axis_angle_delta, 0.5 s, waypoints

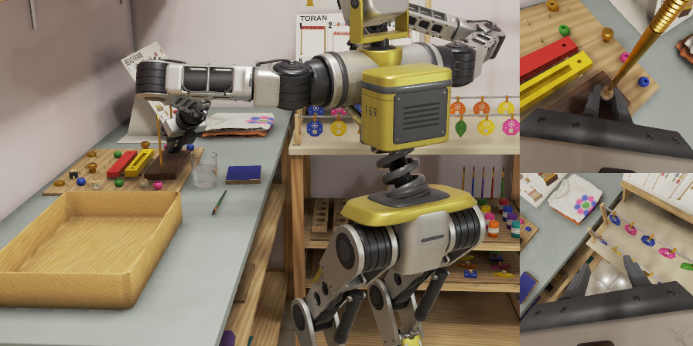R 457 -176 235, 56 19 -81, 33 -95 0, 60. L 544 354 46, 67 14 -73, 20 -98 0, 20. Base. Camera -1351 893 591, 88 -37 -31, -40 -92 -4

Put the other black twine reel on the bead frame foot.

right position: 0.0 0.0 0.0
left position: 0.0 0.0 0.0; gripper: 3.8
base: 0.0 0.0 0.0
